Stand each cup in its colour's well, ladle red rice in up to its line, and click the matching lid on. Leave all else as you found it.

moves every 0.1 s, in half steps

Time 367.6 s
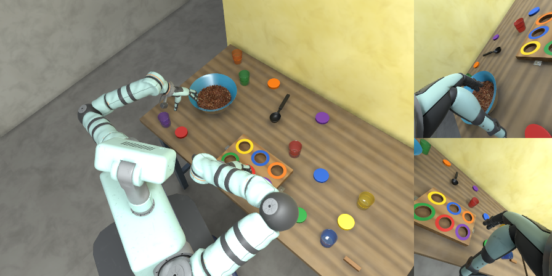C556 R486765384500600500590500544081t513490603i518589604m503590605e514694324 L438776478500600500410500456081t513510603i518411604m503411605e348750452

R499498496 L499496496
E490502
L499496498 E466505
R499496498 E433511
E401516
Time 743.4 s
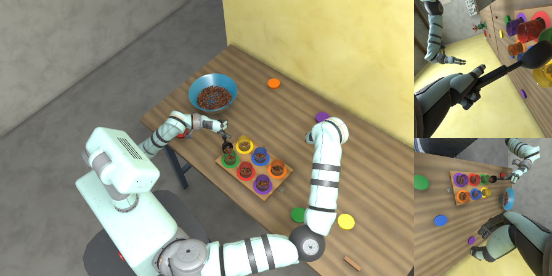C556 R560737396560576524426541553026t513520604i517559605m504559605e531723313 L484767444567543560428522565000t555420566i519466551m504465546e381796426

L520486457535500521500e554494501
L522490458535500521500
L523494457535500521500
L521498455535500521500
L521502455535500521500
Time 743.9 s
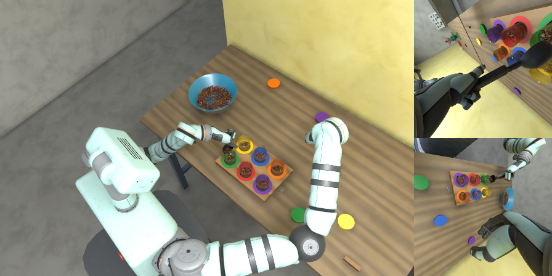C556 R560738396560576524426541553026t513520604i517559605m504559605e531723313 L490765433559533574426485566000t555420566i519466551m504465546e395794426

L523504457535500521500
L523508457535500521500
L520506460532502518500
L512494476523500514500e534482510
L500478500512498507500e524478525
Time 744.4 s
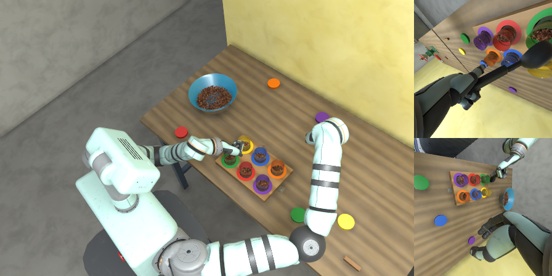C556 R560738395560576524426541553026t513520604i517559605m504559605e531723313 L495766424554521581431456557000t555419566i519466551m504465546e406791424

L484466541500496500500
L472462581491494492500
L461470613486492488500
L454480631486488488500
L449488640488486490500e429486548
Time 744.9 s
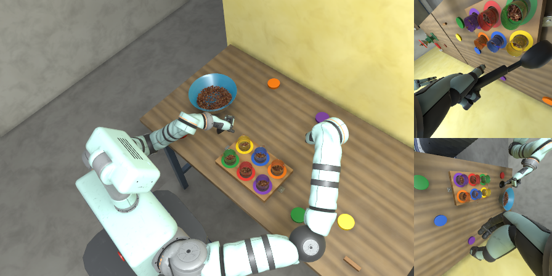C556 R560737396560576524426541553026t513520604i517559605m504559605e531723313 L486759452550525583424467555000t555419566i519466551m504465546e398787437

L448492641488486490500e430484540
L449494640488486490500e432482537
L448494641489486488500e442478532
L448494641489486488500e451478527
L448496641488486490500e463474526
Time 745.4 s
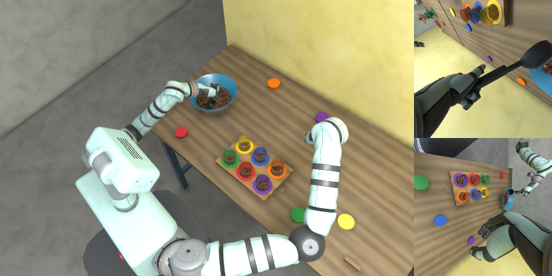C556 R560737396560576524426541553026t513520604i517559605m504559605e531723313 L472758491542530585415481549000t555419566i519466551m504465546e380781447

L449498640488486490500e474472525
L447498638489486488500e484470526
L450498632489486491500e494468526
L453498622489488491500e507466526
L463500591492490494500
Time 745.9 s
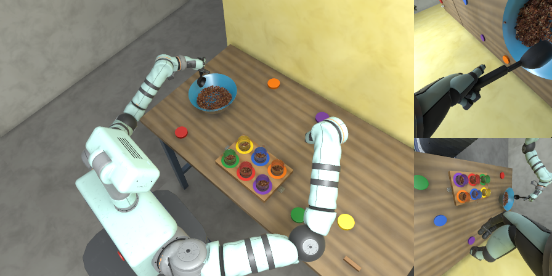C556 R560737396560576524426541553026t513520604i517559605m504559605e531723313 L459758528536536586408495540000t555419566i519466551m504465546e376772454

L477500556495494496500
L490498525498496499500
hold
hold
L501498496
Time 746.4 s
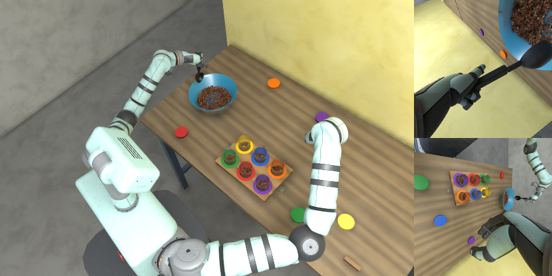C556 R560737396560576524426541553026t513520604i517559605m504559605e531723313 L456759533534537587407497538000t555419566i519466551m504465546e377770456

hold
hold
hold
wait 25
L502496501500492500500
L505496504500484500500
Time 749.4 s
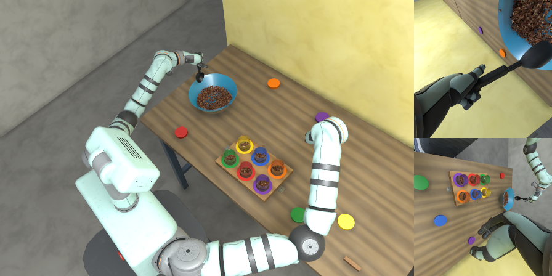C556 R560737396560576524426542553026t513520604i517559605m504559605e531723313 L457759534530537588406497534000t555419566i519466551m504465546e377770456

L509498505500472500500
L511502509500462500500
L511518506502464501500
L509536502502472501500
L506554499502484501500
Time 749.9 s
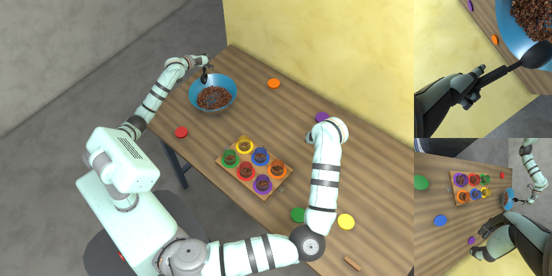C556 R560738396560576524426541553026t513520604i517559605m504559605e531723313 L459765536505537593400496507000t555419566i519466551m504465546e386775452

L507568498e513528475
L510566498
L515552497502502501500
L525536498502506501500
L535524495500514500500
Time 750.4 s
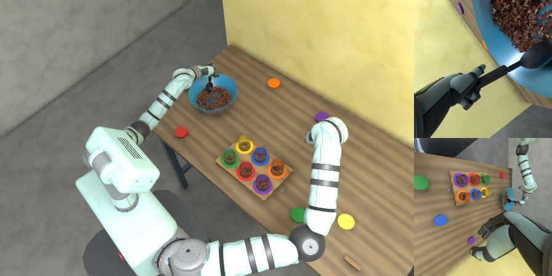C556 R560737396560576524426541553026t513520604i517559605m504559605e531723313 L464780536507536593401495509000t555419566i519466551m504465546e388779448

L545510493498524499500
L547502490498532499500
L545498483498536499500
L542496475497536497500
L537496468497534495500e508480512
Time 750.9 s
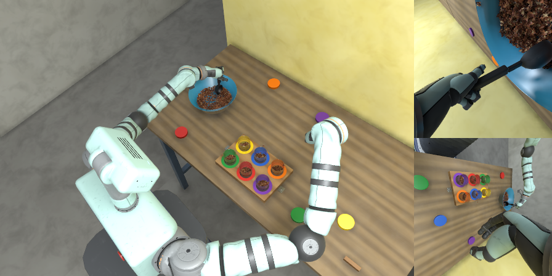C556 R560737396560576524426542553026t513520604i517559605m504559605e532723313 L478782532534537586407497538000t555420566i519466551m504465546e388771455

L529496465495528493500
L519494461494518492500
L506496461492508491500
L494498464491496490500
L484498469487486487500
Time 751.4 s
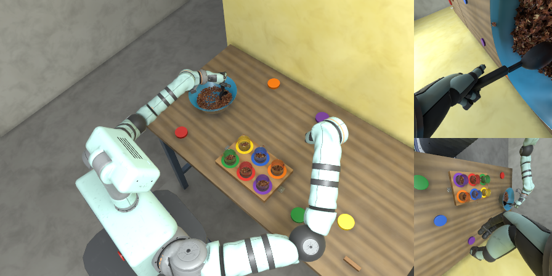C556 R560737396560576524426541553026t513520604i517559605m504559605e531723313 L480782522543540581411507544000t555420566i519466551m504465546e386773453

L477496478483486480500
L475494490478488476500
L480486499478494476500
L486478501481498479500
L496464499489498485500
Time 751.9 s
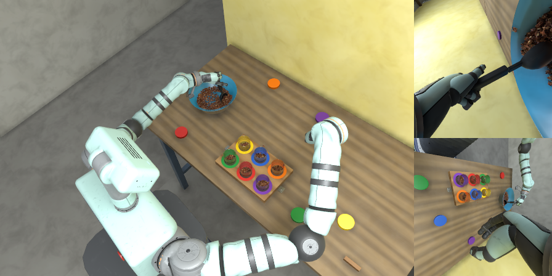C556 R560737396560576524426541553026t513520604i517559605m504559605e531723313 L476780521546545576412531535000t555420567i519466551m504465546e380777450

L502452494
L497444497502500501500
L484440507502500501500
L469448518491500490500
L462460523481502479500
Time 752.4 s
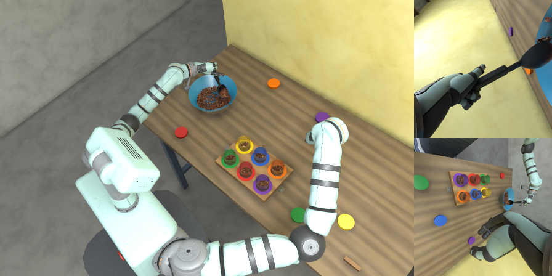C556 R560737396560576524426541553026t513520604i517559605m504559605e531723313 L472766524549547574414538533000t555420566i519466551m504465546e378773454

L470478517476508472500
L486492504473516470500e515510494
L511504481472526474500e535514490
L536512457475536480500
L555510437483542483500
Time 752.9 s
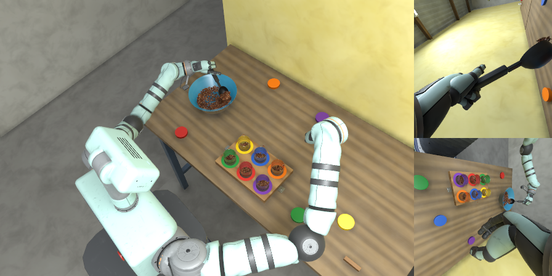C556 R560737396560576524426542553026t513520604i517559605m504559605e531723313 L475767519574548548433564538000t555420566i519466551m504465546e382774453

L565510422488546490500
L576508409492550494500
L583506400497550497500
L585506391499552502500
L585506386500552503500
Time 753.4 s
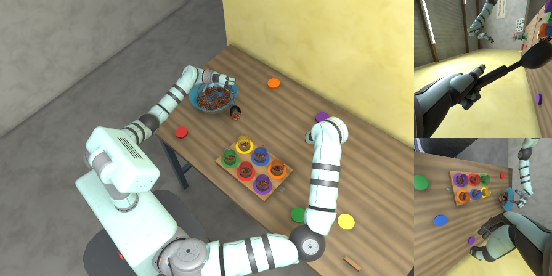C556 R560737396560576524426542553026t513520604i517559605m504559605e531723313 L498770491588546507460569561000t555420566i519466551m504465546e400772451

L578504385504548501500
L567500392510542501500
L543496408521530499500
L520492426533518498500
L502488442539508496500e485518496
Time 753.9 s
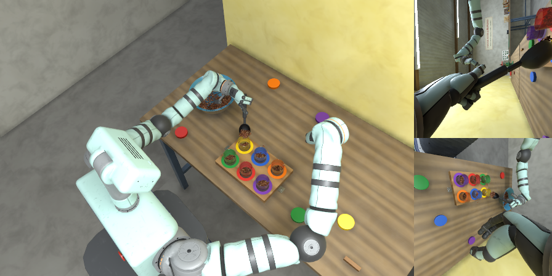C556 R560738396560576524426541553026t513520604i517559605m504559605e531723313 L511770466588547491480554582000t555420566i519466551m504465546e413769447

L493484450542502496500
L490480455542500493500
L492480457539502494500
L493484455538502495500
L493486452538500495500
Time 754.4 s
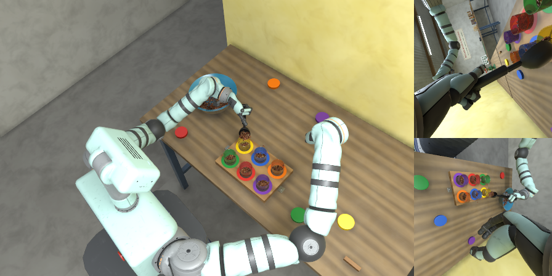C556 R560738396560576524426541553026t513520604i517559605m504559605e531723313 L509766454590543508482519596000t555420566i519466551m504465546e406775446

L493488452539500494500
L490490453541502495500
L490494453541502495500
L491500451538500495500
L491502451538500495500
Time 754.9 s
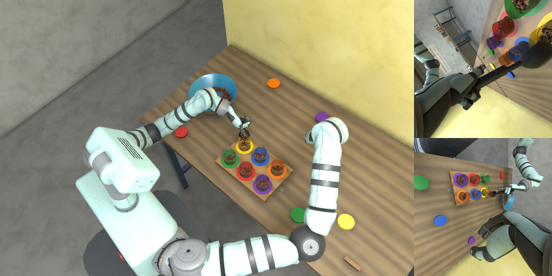C556 R560737396560576524426541553026t513520604i517559605m504559605e531723313 L508765441592532523482483597000t555420566i519466551m504465546e402779444

L491506451538502495500
L493510452538502495500
L493508455538500495500
L493494471527498496500
L491476495513496497500
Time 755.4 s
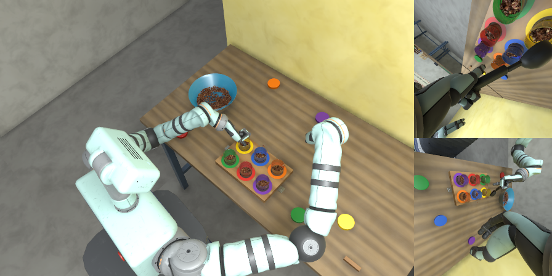C556 R560737396560576524426541553026t513520604i517559605m504559605e531723313 L506766432593520532480455587000t555420566i519466551m504465546e400782441

L482462537497490497500e496488515
L470456577486480498500e485486521
L459468606483472496500e466492522
L450482622482466493500e456500515
L445490629482462493500e453502510
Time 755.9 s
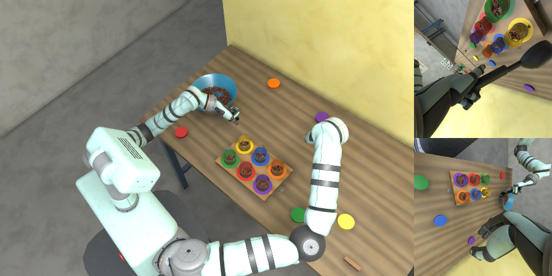C556 R560738396560576524426541553026t513520604i517559605m504559605e532723313 L496758458584522550458468585000t555419566i519466551m504465546e393780446

L442492629484462494500e457500508
L439494629485462493500e462498508
L437494629485460493500e467496509
L435496631484460494500e474492509
L432496631484462494500e481490510
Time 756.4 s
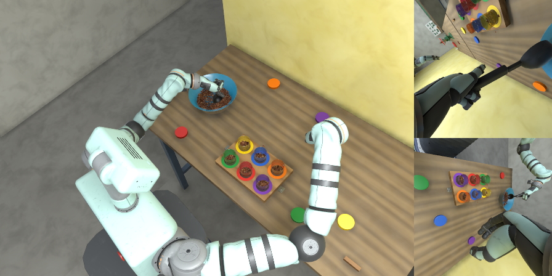C556 R560737396560576524426541553026t513520604i517559605m504559605e531723313 L479758494563527572429483569000t555419566i519466551m504465546e383779449

L431498630485462496500e487488513
L429498629487460494500
L430498621485462493500
L433500611487466494500
L449500583490474497500e508482512
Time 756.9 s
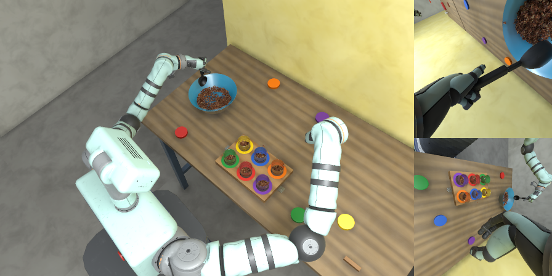C556 R560737396560576524426541553026t513520604i517559605m504559605e532723313 L460758528540535585410495544000t555420566i519466551m504465546e379773454

L466498553494482498500
L484498523497490500500
hold
L500496497500498500500
hold
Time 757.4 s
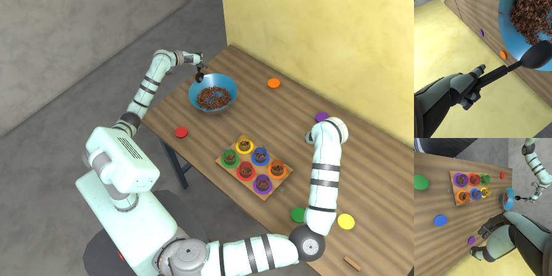C556 R560737396560576524426541553026t513520604i517559605m504559605e531723313 L457759533534537586408497538000t555419566i519466551m504465546e380772455

hold
hold
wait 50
R486506507494500498500
R471518520489502494500
R448532537481504489500
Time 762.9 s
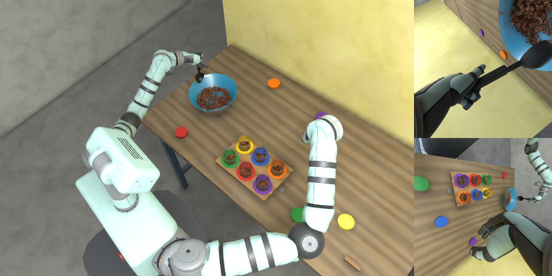C556 R557740398562576521427545551026t513520604i517559605m504559605e531723315 L457759533534537586408497538000t555419566i519466551m504465546e380772455

R428546552473506485500
R418554561469506482500
R413556563468506482500
R416554560468506482500
R424550554473506483500
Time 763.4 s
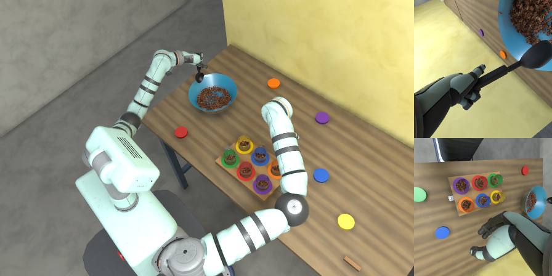C556 R536755414574567496439569539026t513520604i517559605m504559605e523722338 L457759533534537586408497538000t555419566i519466551m504465546e380772454

R443538541480504486500
R462524523486502491500
R482510509
R496500499
hold
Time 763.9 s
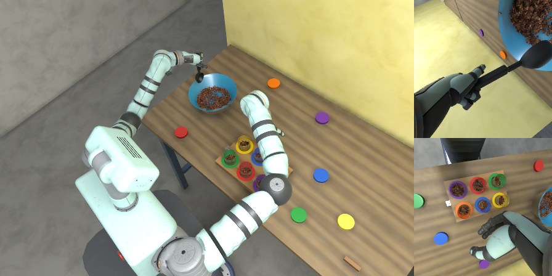C556 R528761420579560487446578531026t513520604i517559605m504559605e516722350 L457759533534537586408497538000t555419566i519466551m504465546e380772454

hold
R497496497500500500500
hold
R500498497
R501498496
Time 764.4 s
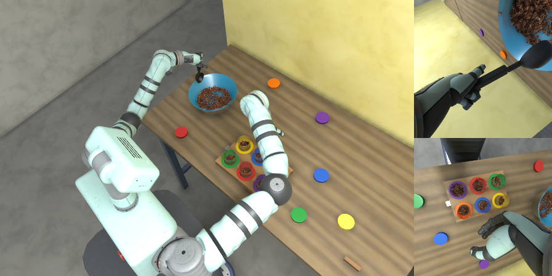C556 R527761421578560487445578531026t513520604i517559605m504559605e516722350 L456759533534537586408497538000t555419566i519466551m504465546e380772454

hold
hold
hold
hold
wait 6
R488496505
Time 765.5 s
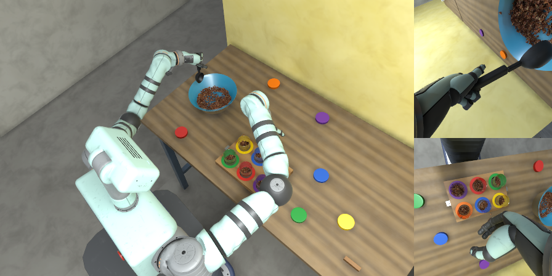C556 R528761420578561487445578531026t513520604i517559605m504559605e516722350 L457759533534537586408497538000t555419566i519466551m504465546e380772454

R473496517
R456498528
R446498536
R453496531
R468496520
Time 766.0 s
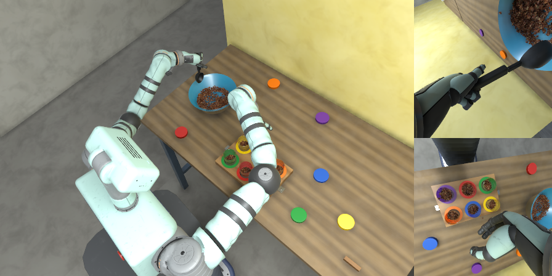C556 R517761429578560486446578531026t513520604i517559605m504559605e508721358 L456759533534537586408497538000t555419566i519466551m504465546e380772454

R484496507
R496496499
hold
hold
hold
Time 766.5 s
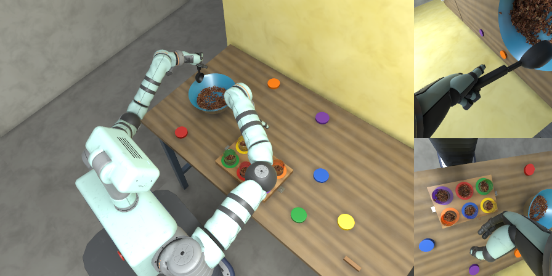C556 R515761430578561487445578532026t513520604i517559605m504559605e506721360 L457759533534537586408497538000t555419566i519466551m504465546e380772454

hold
hold
hold
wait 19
R513490485503500503500 L509508502500504500500
R531480472509498505500 L518524507502508501500
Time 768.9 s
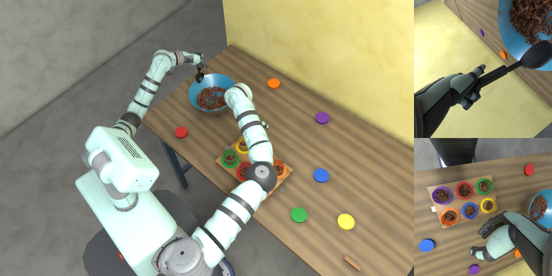C556 R516760429578561487445577532026t513520604i517559605m504559605e508721359 L457760534535537586408497539000t555419566i519466551m504465546e381772455

R555468452515496510500 L520546504502508501500
R575460438521496512500 L518564500502506501500
R586452428524496515500 L518568494502504501500
R591450425524496515500 L517562488502504501500
R591448425524496515500e543516408 L524546481500508500500
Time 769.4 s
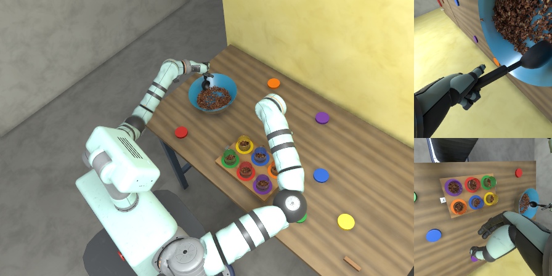C556 R536750414571571503435563543026t513520604i517559605m504559605e525721335 L463777534540537584411495544000t555419566i519466551m504465546e384776451

R590448426527496515500 L533530476500514500500
R587452430525496513500 L540516471500520500500
R581458434521496512500 L544504466498524499500
R561468449516496508500 L540500461497524497500
R538478467510498506500 L536498457495524496500
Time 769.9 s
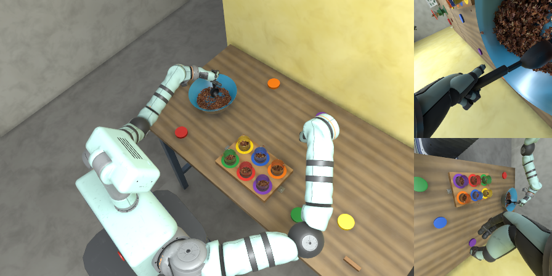C556 R558739397561576522426544552026t513520604i517559605m504559605e531724314 L474782526555537575420497560000t555420566i519466551m504465546e390776451

R517486483 L527498458491520495500
R502494494502500501500 L519496461488512493500
L510496469485506490500
L502498476481502489500
L493496486473498485500
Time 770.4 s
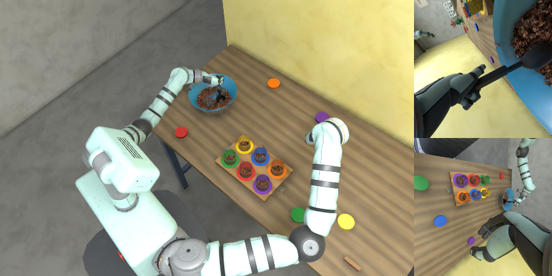C556 R560737395559577524425541553026t513520604i517559605m504559605e532724313 L480782516565541564427510568000t555420566i519466551m504465546e391777449

L488488498470498483500
L492476501474498484500
L498464496485500490500
L504454485502500501500e505494504
L509446476519500511500
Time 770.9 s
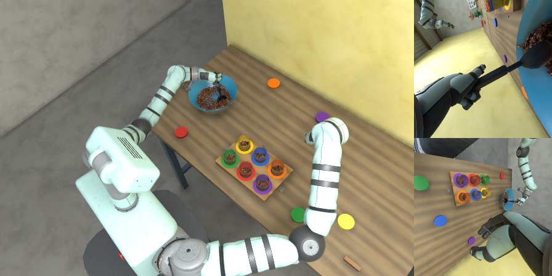C556 R560738396559577524425541553026t513520604i517559605m504559605e532724313 L479776515568545558428527564000t555420566i519466551m504465546e390777449

L509446471534500518500
L507452472540500523500
L504462480537500521500
R498496499 L500472487527500515500
L493480502503500503500
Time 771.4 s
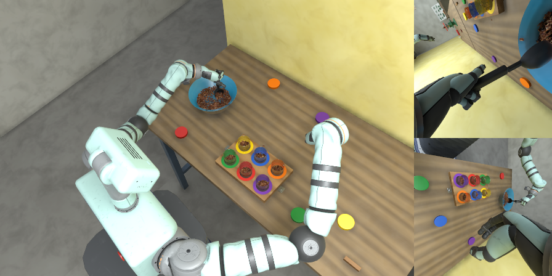C556 R560737395559577524425541553026t513520604i517559605m504559605e531724313 L480765510561536571426493567000t555420566i519466551m504465546e387775452

L486484520482502490500
L478486536465502479500
L473486545455500473500
L473492545451500472500
L478500536451502472500
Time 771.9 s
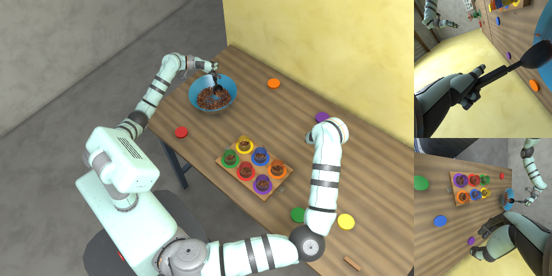C556 R560737396559577524425541553026t513520604i517559605m504559605e531724313 L475763519569545557429529564000t555420566i519466551m504465546e389770455

L494506508454506474500
L513510475458510478500
L535512436466516485500
L553514401473520488500
L566512380479524491500
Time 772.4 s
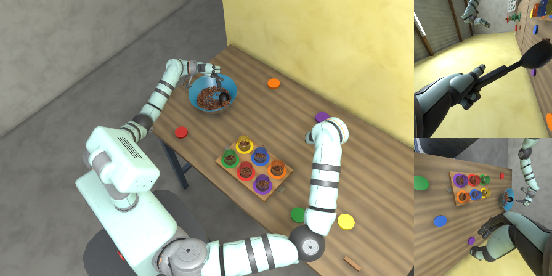C556 R560737396559577524426541553026t513520604i517559605m504559605e531724313 L482766508583548530444563554000t555420566i519466551m504465546e394774451

L572512367485528493500
L577508358493528496500
L579506352498528499500
L580504348500528500500
L581504346500528500500
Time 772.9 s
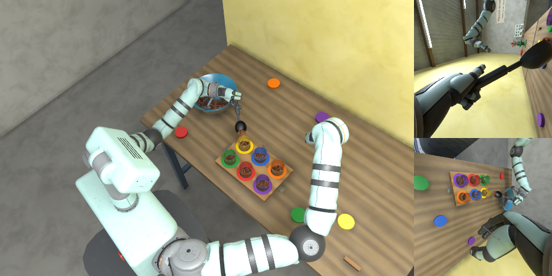C556 R560737395559577524425541553026t513520604i517559605m504559605e531724313 L503769469588547505460568561000t555420566i519466551m504465546e402783439

L580504345500528500500
L577502345503528500500e554500464
L570502353508526499500e543488483
L559500367514522499500e534482497
L537496390528514497500e522482505
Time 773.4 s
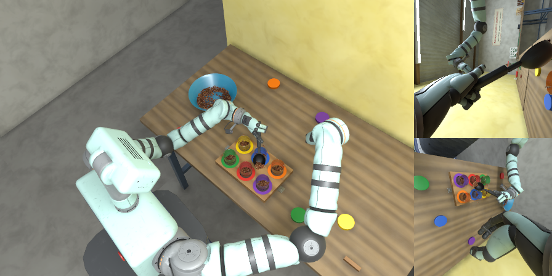C556 R560737395559577524425541553026t513520604i517559605m504559605e532724313 L523771429587547487476565572000t555420566i519466551m504465546e414783431

L516490412539510496500
L501484430546506494500
L493480442549502494500
L489480447549500494500
L489480447548500493500
